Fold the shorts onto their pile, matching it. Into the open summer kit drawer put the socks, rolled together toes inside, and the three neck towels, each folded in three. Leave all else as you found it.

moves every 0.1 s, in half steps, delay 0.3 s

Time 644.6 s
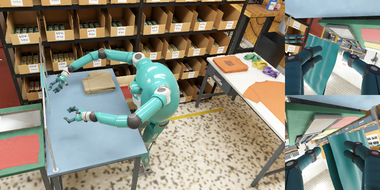C541 R353822620457533416581473448048t500466645i512532646m488532646e442782700 L397819554412533535473528408044t500531645i512470647m488470646e512775505

R497504473 L474504501
R506500464 L474500499
R512500463 L476502499
R515500461 L478502499
R509500475 L486500502
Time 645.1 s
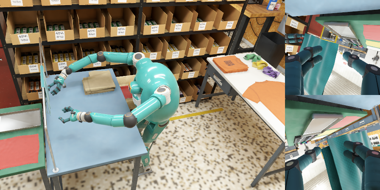C541 R351824614457533416581473448048t500466645i512532646m488532646e441784693 L389820554412532535473527408044t500531645i512470647m488470646e506777510

hold
hold
L500500500
hold
hold
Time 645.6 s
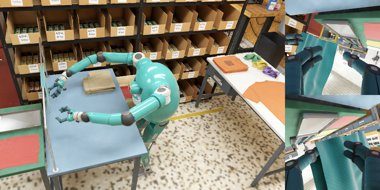C541 R353824608457533416581473448048t500466645i512532646m488532646e441783692 L385820554412532535473527408044t500531645i512470647m488470646e504778513

hold
R502500500t500505500i500495500m500495500
R502500498502502500500
Rt500505500
Rt500505500i500496500m500495500
Rt500505500i500496500m500495500
Rt500505500i500496500
Rt500505500i500496500m500496500
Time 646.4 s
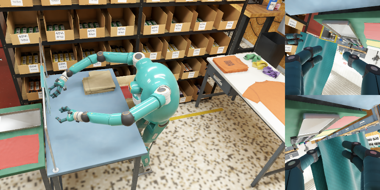C541 R353824607456533416581474447040t500471646i512528646m488528646e441783692 L385820554412532535473527408044t500531645i512470647m488470646e504778513

Rt500505500i500496500m500496500
Rt500505500i500496500m500496500
Rt500505500i500496500m500496500
Rt500505500i500496500m500496500
Rt500505500i500496500m500496500
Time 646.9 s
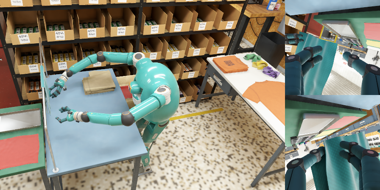C541 R353824607456533416581474447027t500478645i512523646m488522646e441783692 L385820554412532535473527408044t500531645i512470647m488470646e504778513

Rt500505500i500496500m500496500
Rt500505500i500496500m500496500
Rt500505500i500496500m500496500
Rt500505500i500496500m500496500
Rt500505500i500496500m500496500
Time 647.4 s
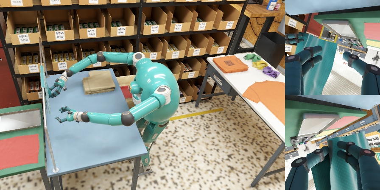C541 R353824607456533416581474447013t500486645i512517646m488516646e441783692 L385820554412532535473527408044t500531645i512470647m488470646e504778513

Rt500505500i500496500m500496500
Rt500505500i500496500m500495500
Rt500505500i500496500
Rt500505500i500496500m500495500
Ri500495500m500495500
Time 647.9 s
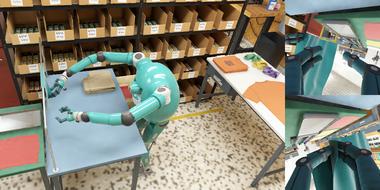C541 R353824607456533416581474447001t500493646i512511646m488510646e441783692 L385820554412532535473527408044t500531645i512470647m488470646e504778513

Rm500494499
Rt500502499i500493499m500493499
R508500503i500493499m500492499
R517500506500500498500i500492499
R523498511t500505498i500496498m500495498
R523496511500500498500t500517492i500489494m500488494
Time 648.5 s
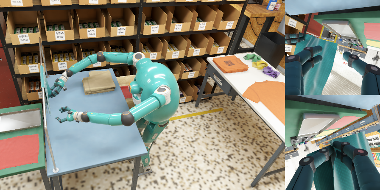C541 R354824607456533416581474447000t500493647i512508648m488507648e441783693 L385820554412532535473527408044t500531645i512470647m488470646e504778513

R523498509500500496500t500526485i500482490m500481489
R525498507500498496500t500531480i500477487m500476486
R525496509t500530481
R525498511500500498500
R525498509500500496500
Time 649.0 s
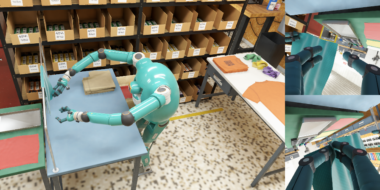C541 R360823610457535416580472447000t500495646i512507647m488505648e443779701 L385820554412532535473527408044t500531645i512470647m488470646e504778513

R525498509
R517496506
hold
hold
hold
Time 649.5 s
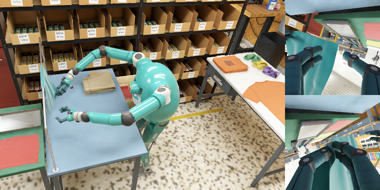C541 R366822612458536417580470447000t500495646i512507647m488505647e444777707 L385820554412532535473527408044t500531645i512470647m488470646e504778513

hold
hold
hold
hold
hold
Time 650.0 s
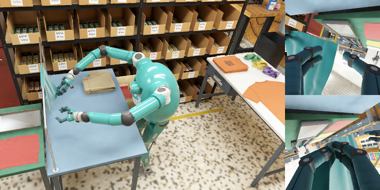C541 R367822612458536416580470447000t500495646i512507647m488505647e444777707 L385820554412532535473527408044t500531645i512470647m488470646e504778513

hold
hold
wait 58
L486502502
L471504507
R500502500500500498500 L465506508
